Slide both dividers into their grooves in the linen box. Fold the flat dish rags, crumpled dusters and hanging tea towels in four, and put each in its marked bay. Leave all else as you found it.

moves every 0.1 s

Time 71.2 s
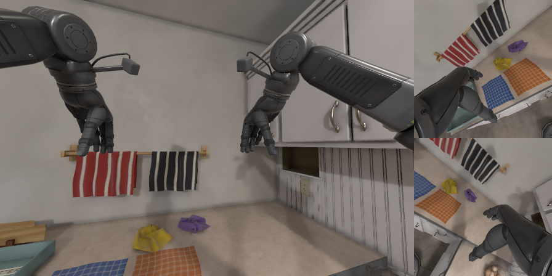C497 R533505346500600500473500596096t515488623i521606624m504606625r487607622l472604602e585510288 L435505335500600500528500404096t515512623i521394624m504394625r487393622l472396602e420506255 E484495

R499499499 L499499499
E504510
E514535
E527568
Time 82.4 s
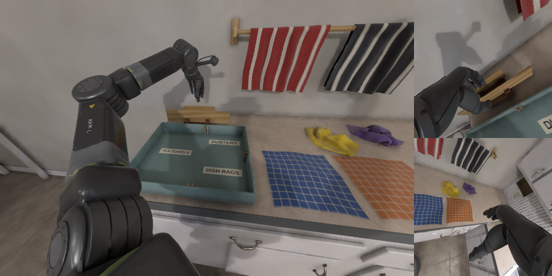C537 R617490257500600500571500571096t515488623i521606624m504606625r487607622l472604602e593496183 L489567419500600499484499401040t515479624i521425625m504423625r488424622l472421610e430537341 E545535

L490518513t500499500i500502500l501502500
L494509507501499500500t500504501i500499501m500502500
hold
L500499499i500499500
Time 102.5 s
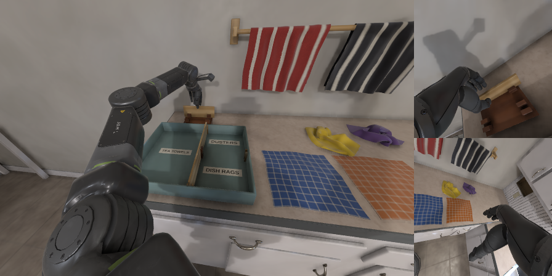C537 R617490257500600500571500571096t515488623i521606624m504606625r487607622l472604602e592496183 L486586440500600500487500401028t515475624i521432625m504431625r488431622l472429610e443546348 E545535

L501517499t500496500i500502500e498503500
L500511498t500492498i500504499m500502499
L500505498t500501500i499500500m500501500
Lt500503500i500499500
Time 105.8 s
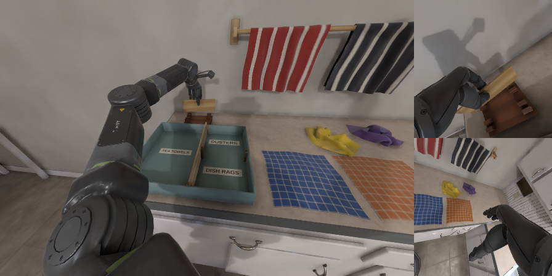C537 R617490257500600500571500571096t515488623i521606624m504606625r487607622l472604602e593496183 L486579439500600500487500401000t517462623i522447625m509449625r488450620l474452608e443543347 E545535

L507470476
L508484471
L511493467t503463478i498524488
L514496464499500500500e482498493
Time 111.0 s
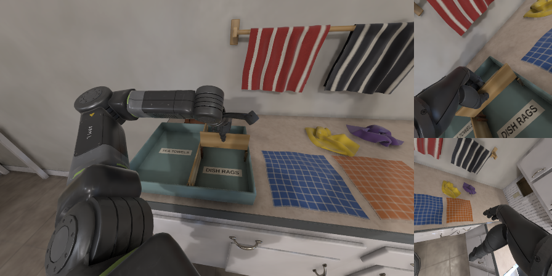C537 R617490257500600500571500571096t515488623i521606624m504606625r487607622l472604602e592496183 L515582357502599513463513408000t516461623i521445626m503449625r488451621l473451609e427543341 E545535

L501500500499499500500
L501501500499498500500t497465481r500502499
L500502500
L500503500500498500500
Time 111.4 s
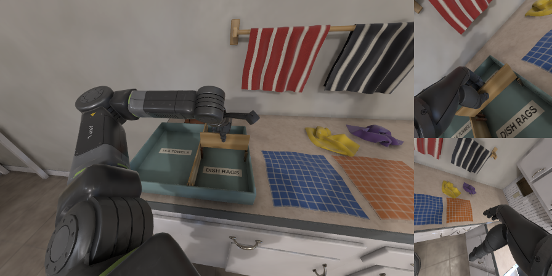C537 R617490257500600500571500571096t515488623i521606624m504606625r487607622l472604602e592496183 L515583357502599512465512407000t516461623i521446625m503449625r488451621l473451609e427543342 E545535

L500503499500499500500
L500504499
L500504499
L500505500
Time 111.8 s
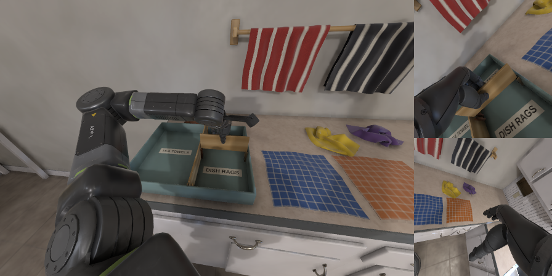C537 R617490257500600500571500571096t515488623i521606624m504606625r487607622l472604602e592496183 L515585357502599512466512407000t516461623i521446625m503449625r487451621l473451609e427544342 E545535

L501505500
L501505499
L501505499
L500506499
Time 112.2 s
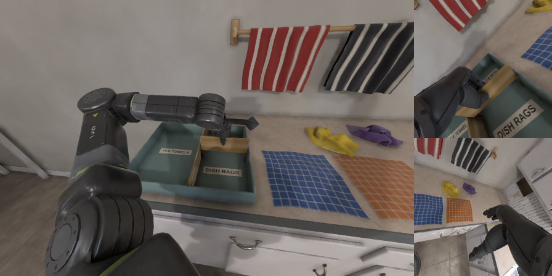C537 R617490257500600500571500571096t515488623i521606624m504606625r487607622l472604602e592496184 L515587357501599512466512407000t516461623i521446625m503449625r487451621l473451609e428545342 E545535

L500506500
L500506500t496465481
L501505500
L501505499
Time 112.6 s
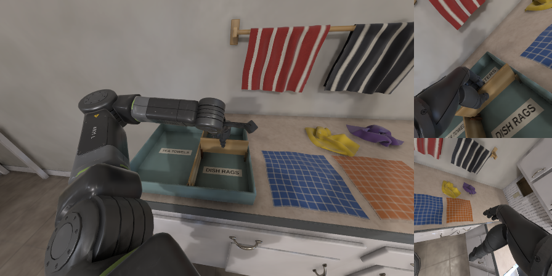C537 R617490257500600500571500571096t515488623i521606624m504606625r487607622l472604602e592496184 L515590357501599512466512407000t515461623i521446625m503449625r487451621l473451609e428546342 E545535

L500505499
L500505499
L500505500
L501505500
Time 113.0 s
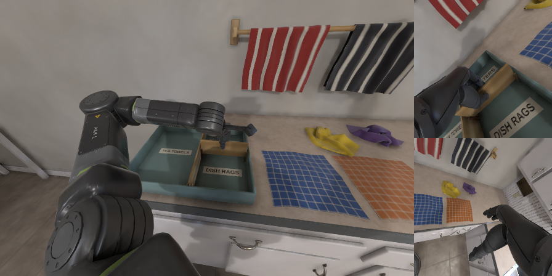C537 R617490257500600500571500571096t515488623i521606624m504606625r487607622l472604602e592496183 L515592357501599512466512407000t515461623i521446625m503449625r487451621l473451609e428546342 E545535

L500505500
L500505500
L500505499
L501505499
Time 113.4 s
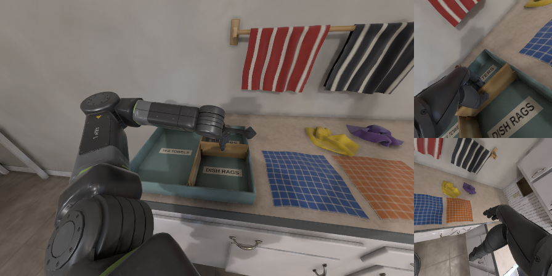C537 R617490257500600500571500571096t515488623i521606624m504606625r487607622l472604602e592496184 L515594357501599512466512407000t515461623i521446625m503449625r487451621l473451609e428547343 E545535

L501505500
L501505500i498526485m502515490r500502500
L500505500
L500505499
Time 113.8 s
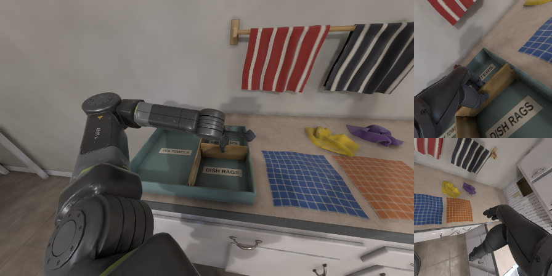C537 R617490257500600500571500571096t515488623i521606624m504606625r487607622l472604602e592496184 L515597357501599512466512407000t515462623i521446625m504449625r487451622l473451609e428548343 E545535

L500505500
L500505500t496465480i498526486m501515491r501503499
L500506499
L500507499
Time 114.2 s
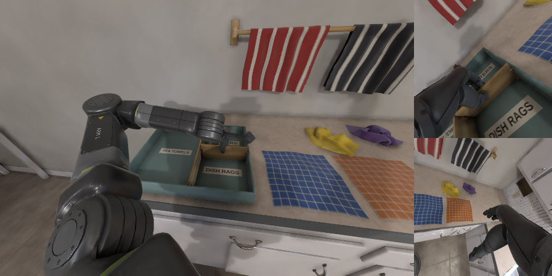C536 R617490257500600500571500571096t515488623i521606624m504606625r487607622l472604602e593496184 L515598357502599513466513407000t515461623i521446625m505449625r487451622l473451609e428548343 E545535

L500499500
hold
hold
hold
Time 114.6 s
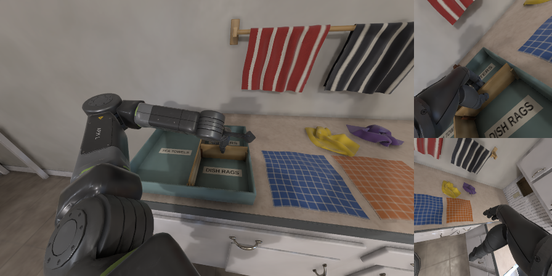C537 R617490257500600500571500571096t515488623i521606624m504606625r487607622l472604602e592496183 L515597357501599512466512407000t515461623i521446625m505449625r488451622l473451609e428548343 E545535

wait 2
Lt496480491i499515493m500508495r500502499
Lt500498500i500501500m500501500r500501500
Lt500501500i500499500m500499500r500499500l500499500
Lt500501500i500498500m500498500r500498500l500498500
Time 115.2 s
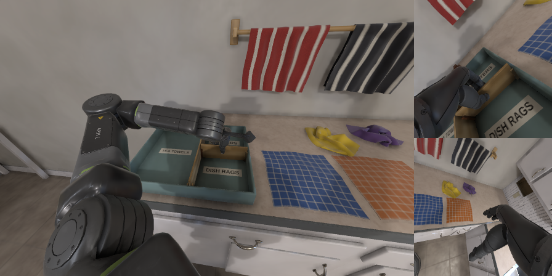C537 R617490257500600500571500571096t515488623i521606624m504606625r487607622l472604602e592496184 L515597357501599512466512407002t516463624i521444626m504448626r487451622l473451609e428548343 E545535

Lt499501499i500498499m500498499r500497500l500497500
Lt499502500i500498500m500498500r500497500l500497500
Lt499508500i500492500m501490500r501492500l499492500
Lt499514500i500488500m500485500r500482500l499482501
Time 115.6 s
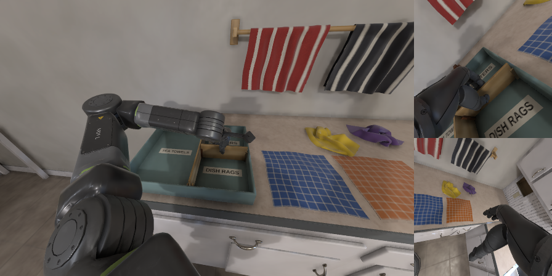C537 R617490257500600500571500571096t515488623i521606624m504606625r487607622l472604602e592496183 L515597357501599512465512407006t515465623i521442625m504445625r487448622l473448609e428548343 E545535

Lt500510501r500483500l499486501
Lr500489499
Ll500494500
hold
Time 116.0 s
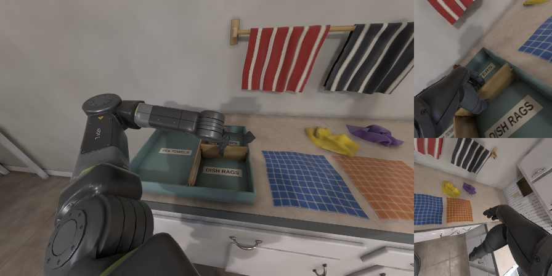C537 R617490257500600500571500571096t515488623i521606624m504606625r487607622l472604602e592496183 L515597357502599512465512407031t515476625i521431625m504431625r488431621l472432610e428548343 E545535

L500496499i500499500m500499500r500499500l500495500
L500490499
L500481499t500502500i500498500m500497500r500497500l500497500
L501471500i500498500
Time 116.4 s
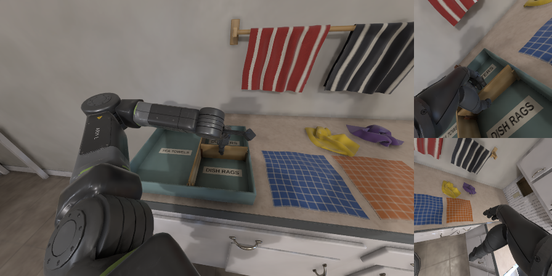C537 R617490257500600500571500571096t515488623i521606624m504606625r487607622l472604602e592496183 L515594357501599512466512407032t515477625i521430625m504430625r488429621l473427610e427548343 E545535

L501466499t500504500i500496500m500496500r500496500l500496500
L502466499500501500500i500497500
L504469498499503500500t500504500i500496500m500496500r500496500l500496500
L508470498498505501500t500503500
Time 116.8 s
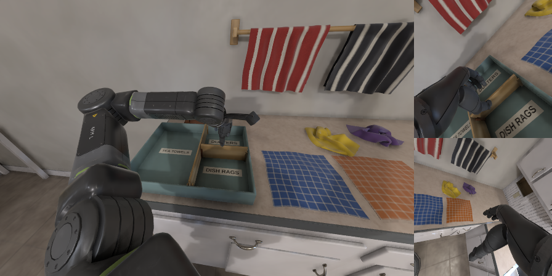C537 R617490257500600500571500571096t515488623i521606624m504606625r487607622l472604602e592496184 L516582357502599512464512407040t515480625i521426625m504426625r488425621l473423610e428544342 E545535

L513472497497508501500t500504500i500496500m500496500r500496500l500497500e508485500
L518473496496511501500t500504500l500497500
L522475494495514501500t500504500i500496500m500496500r500496500l500496500
L525477493495516502500t500504500i500497500m500497500
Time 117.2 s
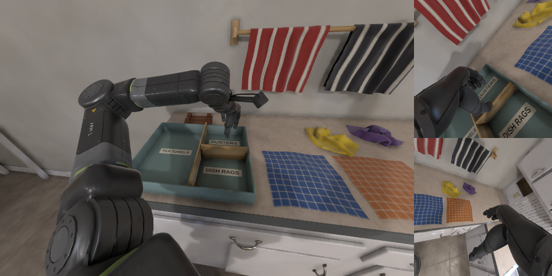C537 R617490257500600500571500571096t515488623i521606624m504606625r487607622l472604602e593496183 L520573355502600507454507411047t515484625i521422625m504422625r488422621l473420610e432539343 E545535

L524480493495516502500t500504500i500496500m500497500r500496500l500497500
L521485494496514501500i500498500m500498500
L514491496497509500500
hold
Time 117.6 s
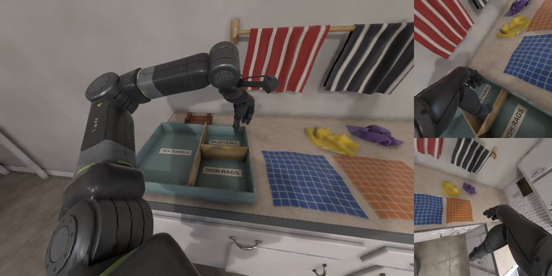C537 R617490257500600500571500571096t515488623i521606624m504606625r487607622l472604602e592496183 L529566353500600501437501423055t515488625i521419625m504419625r488417621l473416610e437536344 E545535

hold
L499499500500500500500
hold
L500499499
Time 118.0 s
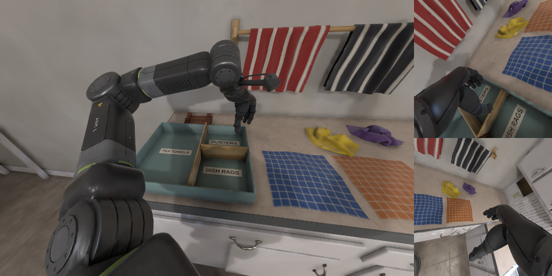C537 R617490257500600500571500571096t515488623i521606624m504606625r487607622l472604602e593496183 L530566353500600500436500423055t515488625i521419625m504418625r488417621l473416610e437535344 E545535

hold
B501496503
B502489509
B503480516
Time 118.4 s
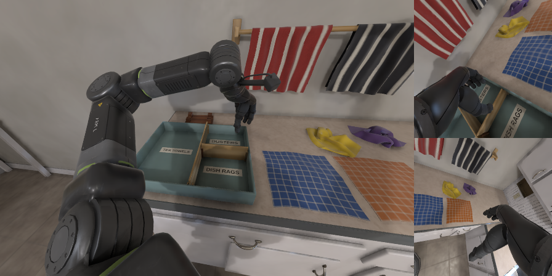C537 R617490257500600500571500571096t515488623i521606624m504606625r487607622l472604602e593496182 L530566352500600500436500423055t515488625i521419625m504418625r488417621l473416610e439535344 E545535

B504472523
B505464530
B507457536
B508450541
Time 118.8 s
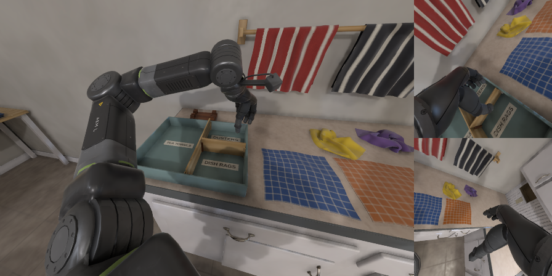C537 R617490256500600500571500571096t515488623i521606624m504606625r487607622l472604602e591496183 L530565352500600500436500423055t515488625i521419625m504418625r488417621l473416610e438535346 E545535

L501500501 B509445545
B510440549
B511438551
B512435554
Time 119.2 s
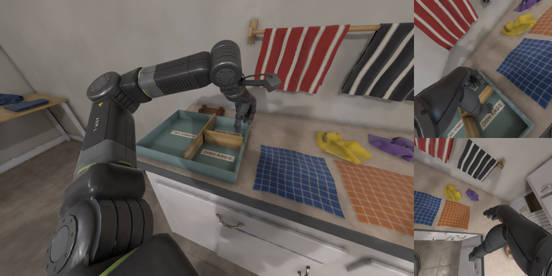C537 R617490257500600500571500571096t515488623i521606624m504606625r487607622l472604602e589496184 L530566353500600500436500423055t515488625i521419625m504418625r488417621l473416610e438535347 E545535

B512433555
B513432556
B512434555
B512436553
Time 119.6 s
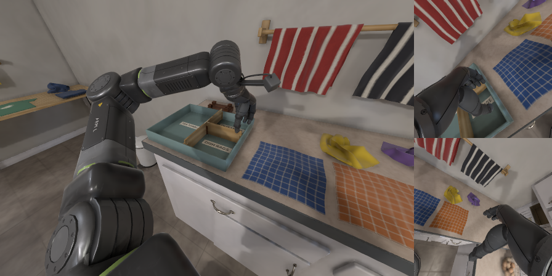C536 R617490257500600500571500571096t515488623i521606624m504606625r487607622l472604602e589496184 L530566353500600500436500423055t515488625i521419625m504418625r488417621l473416610e437536348 E545535

B511438551
B510444547
B509449543
B507455537
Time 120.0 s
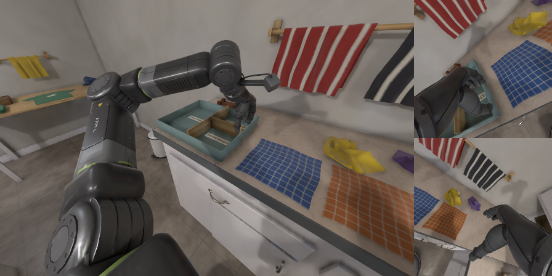C536 R617490257500600500571500571096t515488623i521606624m504606625r487607622l472604602e589496184 L530566353500600500436500423055t515488625i521419625m504418625r488417621l473416610e436536347 E545535

B506462531
B505469525
B503477519
B502485512
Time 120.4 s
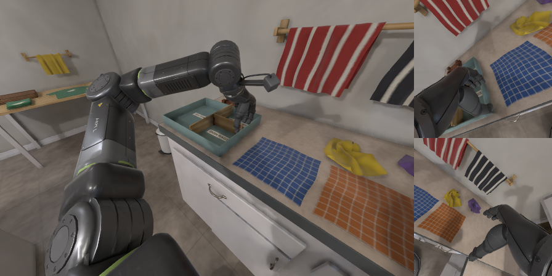C536 R617491257500600500571500571096t515488623i521606624m504606625r487607622l472604602e591496184 L530566353500600500436500423055t515488625i521419625m504418625r488417621l473416610e436536345 E545535

hold
hold
hold
hold
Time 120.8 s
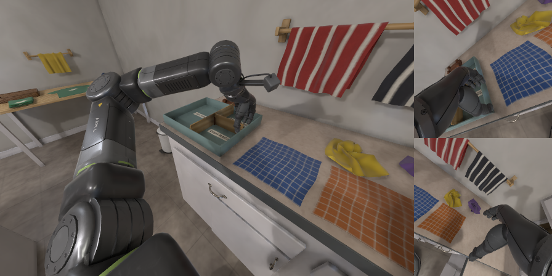C537 R617490257500600500571500571096t515488623i521606624m504606625r487607622l472604602e593496183 L530566353500600500436500423055t515488625i521419625m504418625r488417621l473416610e438536343 E545535

hold
hold
hold
hold
